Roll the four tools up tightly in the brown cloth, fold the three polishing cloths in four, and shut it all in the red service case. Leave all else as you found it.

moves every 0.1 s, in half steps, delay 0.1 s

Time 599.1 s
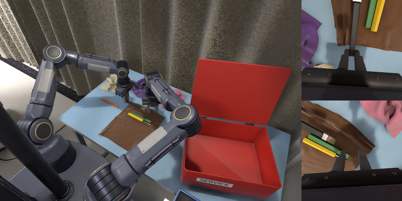C546 R506704426500600500600500502030e533631353 L467707448500600499449500414013e393622439

R522500498500538500500 L517502469500502500500
R524500500500538498500e504504497 L517502469
R522500500500538498500 L517500469
R522502498500536500500 L515500469e518506499
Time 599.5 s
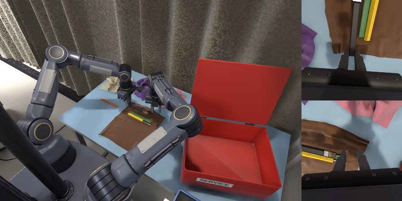C546 R511704426501600500597499474027e534631353 L470707442500600500448499415013e397622438

R522500498500536500500 L515500469e518506499
R520500499500534500500 L515502471500502500500e518506499
R514500500500526500500 L510500478e516504499
R508500501502516500500 L505500485
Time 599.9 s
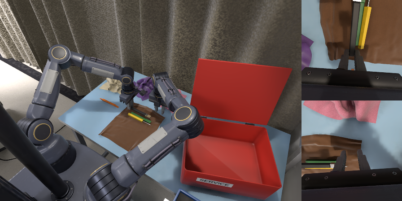C546 R516704426500600500587500451027e534630352 L474708436500600500447499415013e400623438

R504498499
R500498498500502500500
R500498498
hold
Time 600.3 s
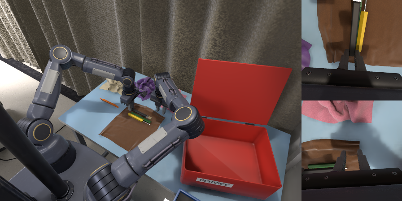C546 R517705426500600500585500447027e534630352 L474708435500600499447499415013e401623438

L500500498
hold
hold
L498500498496500503500
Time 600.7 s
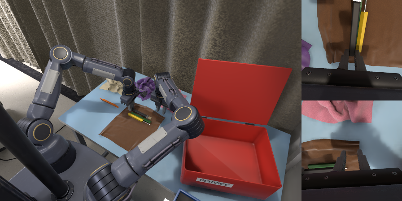C546 R517705426500600500585500447027e534630352 L474708435500600499447499415013e401623438

L497504496491500506500
L497508496485500509500
L497510496484500511500
L497510494482500511500
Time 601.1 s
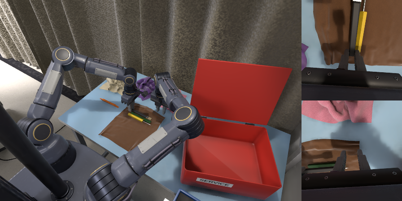C546 R517705426500600500585500447027e534630352 L474710435494599491448489416013e403627439

L497510494485502509500
L498508498491500506500
L498508498496500503500
L498506498
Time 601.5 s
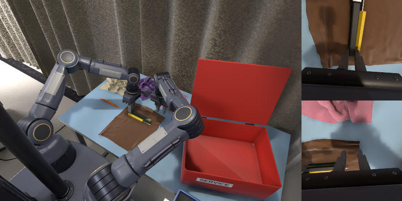C546 R517705426500600500585500447027e534630352 L474712434489598483448480417013e405630440

L498504498
L498502498500500500500
L498502498
hold
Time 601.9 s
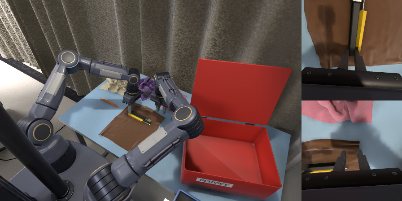C546 R517705426500600500585500447027e534630352 L474713434489598483448480417013e406631440

hold
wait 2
L500498498500500500510
L500498498500500500506
hold
